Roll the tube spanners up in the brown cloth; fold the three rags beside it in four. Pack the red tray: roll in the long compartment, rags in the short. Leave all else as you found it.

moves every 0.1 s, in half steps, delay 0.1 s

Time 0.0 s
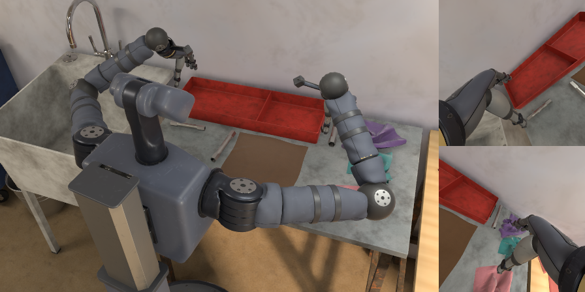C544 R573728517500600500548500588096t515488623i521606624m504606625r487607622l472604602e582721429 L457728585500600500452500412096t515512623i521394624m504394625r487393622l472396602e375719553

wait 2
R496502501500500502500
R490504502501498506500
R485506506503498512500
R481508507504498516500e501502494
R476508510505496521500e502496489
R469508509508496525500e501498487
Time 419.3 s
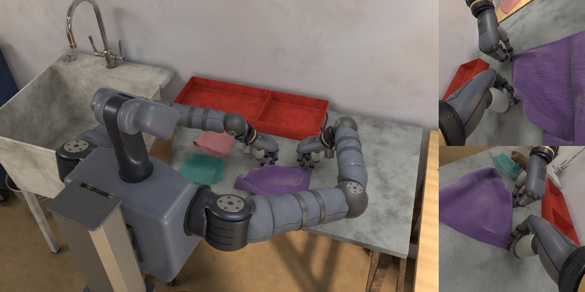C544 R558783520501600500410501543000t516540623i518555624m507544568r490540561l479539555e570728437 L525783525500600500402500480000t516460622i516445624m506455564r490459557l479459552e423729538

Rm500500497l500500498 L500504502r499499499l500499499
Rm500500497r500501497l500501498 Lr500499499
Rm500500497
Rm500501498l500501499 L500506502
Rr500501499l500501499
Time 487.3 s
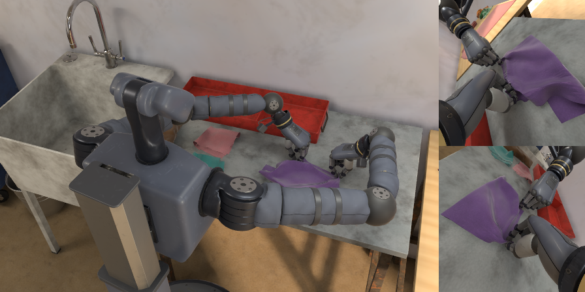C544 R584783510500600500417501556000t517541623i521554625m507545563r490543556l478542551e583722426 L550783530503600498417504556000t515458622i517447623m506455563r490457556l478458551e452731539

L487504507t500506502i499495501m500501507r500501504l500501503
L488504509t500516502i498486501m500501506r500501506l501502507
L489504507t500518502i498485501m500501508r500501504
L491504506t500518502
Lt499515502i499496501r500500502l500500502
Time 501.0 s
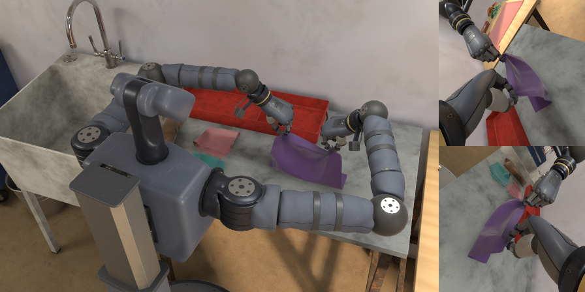C544 R574749506512597520412501548000t517541623i521554625m507545563r490543556l478542551e583712411 L536749527511597521412500548000t516460623i517445624m507455563r490457556l478458551e434706552

R493518487493500504500 L493518487493500504500e500504500
R493520487491500504500e500500500 L491520490491500504500
R495522487491502506500e500496500 L491522490489502505500
R493524489491502506500 L493526489489502505500
R496528491487500507500 L494528491489500507500
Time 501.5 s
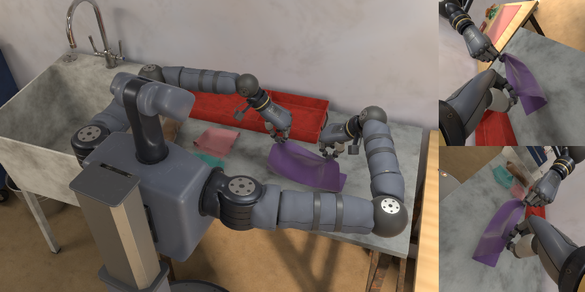C544 R572754503508599513413501548000t517541623i521554625m507545563r490543556l478542551e583713411 L534755524507599513412500548000t516460623i517445624m507455563r490457556l478458551e434708552

R497530495487500507500 L496528493487500507500
R497532497487500507500 L499532494485500508500
R497532497485500508500 L498534499485500508500
R500532500489500505500 L500532502491500504500
R504530507 L503530505497500503500
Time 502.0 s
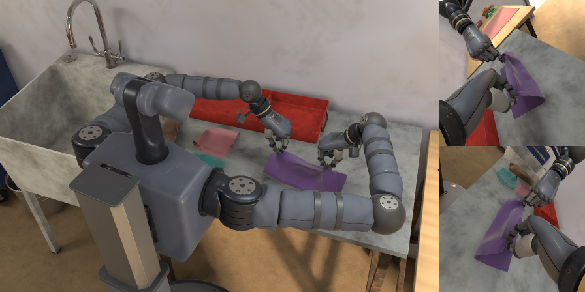C544 R571764501501600500413501548000t517541623i521554625m507545563r490543556l478542551e583715415 L533764522500600500412500548000t516460623i517445624m507455563r490457556l478458551e435717551

R506526515 L508526515
R511524522 L511524522
R515524527 L512522526
R515522527 L513522528
R512520526 L513520528
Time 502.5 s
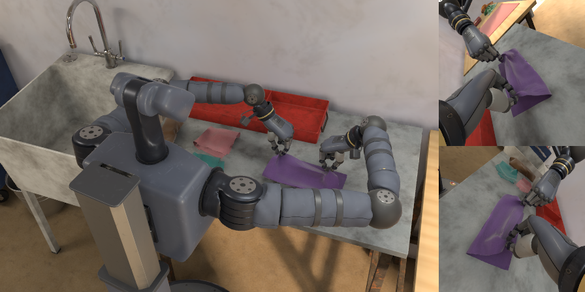C544 R574771507501600499413501548000t517541623i521554625m507545563r490543556l478542551e583718421 L535771527499600500412499548000t516460623i517445624m507455563r490457556l478458551e437720550

R512518524 L514518523
R511516522e499504529 L513518521
R511516522e498502527 L511518522
R509516518e498502519 L509516518
R505518513 L505518513
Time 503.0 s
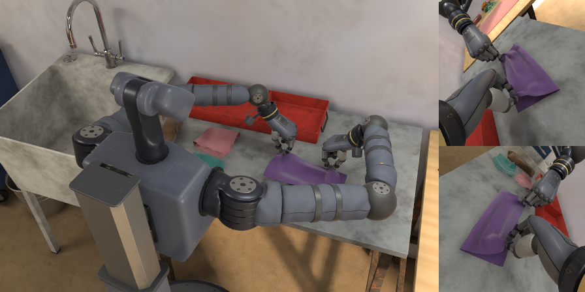C544 R578776513501600499412501548000t517541623i521554625m507545563r490543556l478542551e583720429 L539776534499600500412499548000t516460623i517445624m507455563r490457556l478458551e441725547

R507518511 L504518509
R504518507 L504518507
R501510504
L500502502
hold
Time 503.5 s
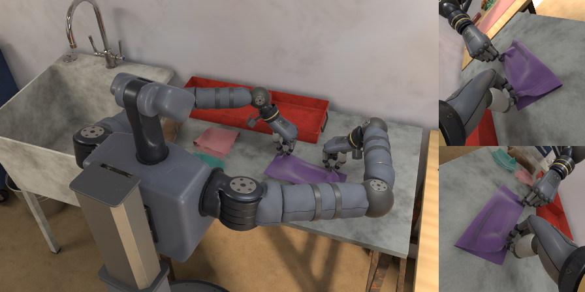C544 R579780515501600500412501548000t517541623i521554625m507545563r490543556l478542551e583721432 L540780536499600500412499548000t516460623i517445624m507455563r490457556l478458551e442727546

hold
R501504498500500502500 L498502500500500498500
R503506497501498504500 L497506503
R503508497 L497508503500498498500
R502510500502500501500 L497508503500498498500
R500508500503500503500 L498508500500500498500
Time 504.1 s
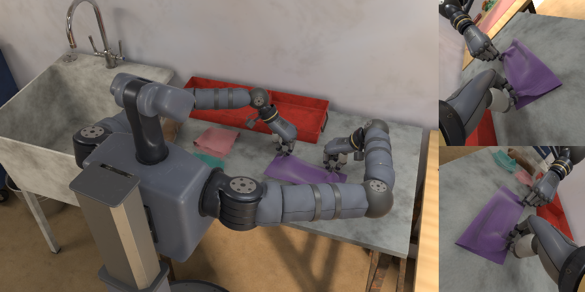C544 R579781515499600500412499548000t516541623i521554625m507545563r490543556l478542551e582722432 L540781536501600500412501548000t516460623i517445624m507455563r490457556l478458551e441728547

R498508500 L500508498
R495508503500500502500 L501506498
R495506503 L502506500498500499500
L502504500
L500500500500500500500
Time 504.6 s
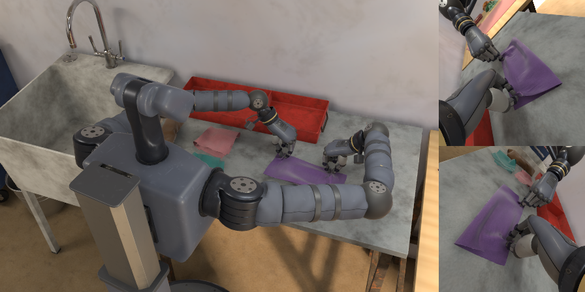C544 R579783515497600502412497548000t516541623i521554625m507545563r490543556l478542551e582723432 L540783536502600499412502548000t516460623i517445624m507455563r490457556l478458551e441730547

R498502500
hold
hold
R500502500501500504500 L500502500500500502500
R501502498503500505500t500510496i498488494m500499503r500499502l500499501 L502504500503500503500
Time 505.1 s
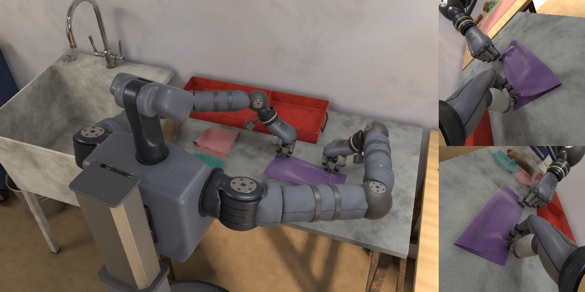C544 R578783515497600502412496548000t516541623i521554625m507545563r490543556l478542551e582723432 L540783536502600499412502548000t516460623i517445624m507455563r490457556l478458551e441730547

R507502496t500499500i497498499m500498507r500498506l501499503
R511502495t500492501i497505500m500499507r500498505l501498507 L500502500
R511502495t501486502i497511501m499500506r500499507l501499505
R511500493t501489502i497509501m499500506
R511502493t500484501i497511500m500500502r500499503l500500502
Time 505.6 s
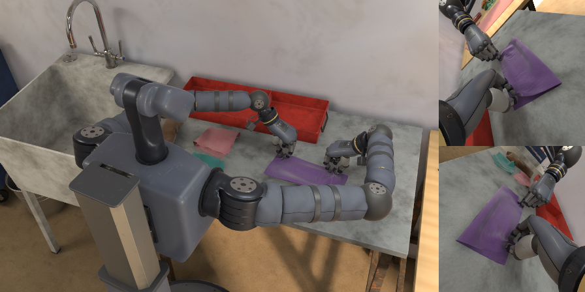C544 R580783514495600503412494548005t515533624i515563625m506544572r490540564l479540557e582724431 L540783536500600500412500548000t516460623i517445624m507455563r490457556l478458551e442729546

R511502493t500487501i499504500m500500502r500500502
R511502493t500486501i500503500m500500501l500500502
R511504495t500489501
R507504496
Rl500499501
